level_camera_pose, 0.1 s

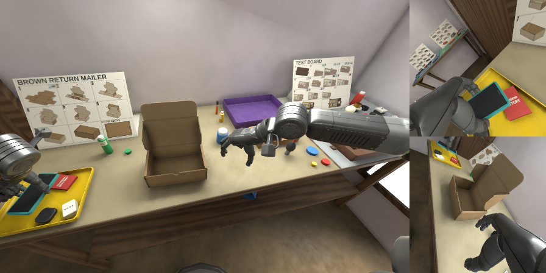R 117 423 343, 0 100 0, -85 0 53, 74, tips 15 2 124, 24 91 126, 6 91 125, -10 40 66, -22 39 59. L -529 468 236, 0 100 0, 100 0 3, 61, tips 15 -9 124, 23 -85 125, 7 -85 125, -10 -43 56, -22 -42 51. Base. Camera 540, 1 69 73, 100 -2 0
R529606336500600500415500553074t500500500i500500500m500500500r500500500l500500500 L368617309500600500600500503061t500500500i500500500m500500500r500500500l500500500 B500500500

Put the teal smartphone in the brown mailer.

Ri500499500m500499500 L380615311500600500599500484046t501483498i500508500m500507499l501501500
